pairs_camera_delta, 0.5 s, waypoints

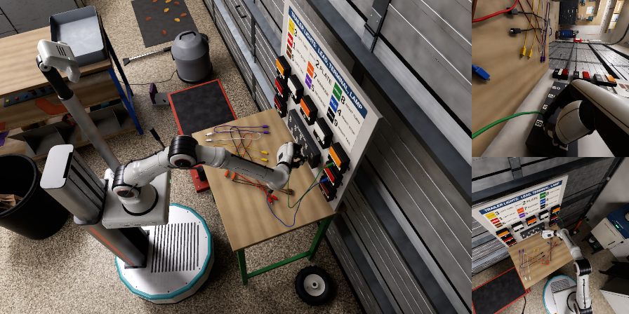R 320 3 1653, 81 1 59, -36 -78 51, 0, tips 18 53 175, 30 78 179, 9 64 89, -15 62 79, -32 60 72. Base. Camera 1564, -5 -53 -85

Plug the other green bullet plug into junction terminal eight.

position x=-11 y=+3 z=+0 rotation rx=-0.1 ry=-0.3 rz=-0.4 grip=+1 thumb thumb_x=+6 thumb_y=+15 thumb_z=-4 index index_x=-4 index_y=-17 index_z=-7 middle middle_x=+0 middle_y=+0 middle_z=-1 ring ring_x=+0 ring_y=-1 ring_z=+0 little little_x=+1 little_y=+0 little_z=+0 | base forward=+0 left=+0 turn_left=+0.0
